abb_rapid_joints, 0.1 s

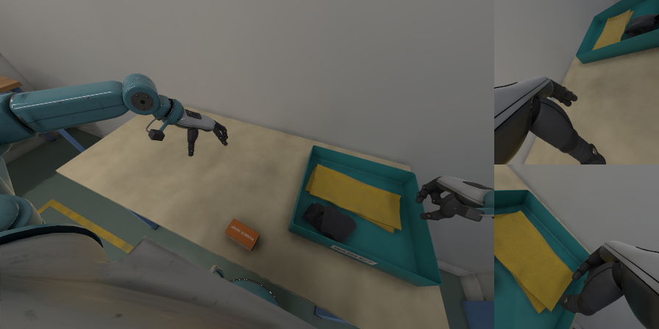R joints 67 71 -65 121 53 -66 49, 491 -307 953, 0 0 -100, 100 8 0, 17, tips 15 24 124, 15 69 125, 7 44 74. L joints 76 82 -73 123 86 -50 0, 439 297 974, 2 -2 -100, -76 64 -2, 96, tips 15 10 124, 21 -103 125, 4 -104 126. Torso joints 296. Base. Head 24 51. Camera 143 31 1346, 58 26 -77, 40 -92 0
T_ROB_R: MoveAbsJ [67.5,71.0,-64.5,121.3,53.2,-66.0,48.7], vmax, fine, tool0;
T_ROB_R: g_MoveTo 17.5;
T_ROB_R: Set_thumb [15.4,23.9,124.3];
T_ROB_R: Set_index [15.1,69.2,125.0];
T_ROB_R: Set_middle [6.7,43.6,73.9];
T_ROB_L: MoveAbsJ [76.5,82.4,-72.9,122.7,85.8,-49.6,-0.3], vmax, fine, tool0;
T_ROB_L: g_MoveTo 96.0;
T_ROB_L: Set_thumb [15.2,10.3,123.6];
T_ROB_L: Set_index [21.2,-103.0,125.2];
T_ROB_L: Set_middle [3.8,-104.0,125.6];
Set_torso [295.7];
Set_base [0.0,0.0,0.0];
Set_head [23.8,50.6];

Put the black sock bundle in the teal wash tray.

T_ROB_R: MoveAbsJ [66.9,71.3,-64.6,122.5,54.6,-62.9,44.8], vmax, fine, tool0;
T_ROB_R: g_MoveTo 21.5;
T_ROB_R: Set_thumb [15.4,20.9,124.3];
T_ROB_R: Set_index [15.1,72.2,125.0];
T_ROB_R: Set_middle [6.6,43.7,74.1];
T_ROB_L: MoveAbsJ [76.5,82.4,-72.9,122.7,85.6,-49.7,-0.2], vmax, fine, tool0;
T_ROB_L: Set_thumb [15.2,10.4,123.7];
T_ROB_L: Set_index [21.3,-104.4,124.7];
T_ROB_L: Set_middle [3.8,-104.2,125.6];
Set_base [0.0,0.1,0.0];
Set_head [23.7,50.6];
